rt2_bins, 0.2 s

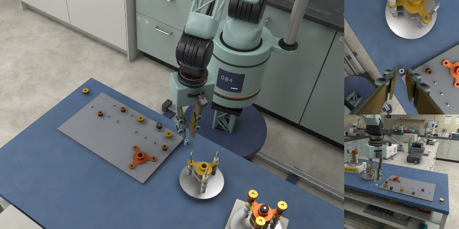R 699 -40 930, 1 1 -100, 60 -80 0, 22. Base. Camera 1555 172 1939, -65 -21 -73, -34 94 4

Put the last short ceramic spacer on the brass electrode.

0 128 128 128 128 128 128 223 128 128 128
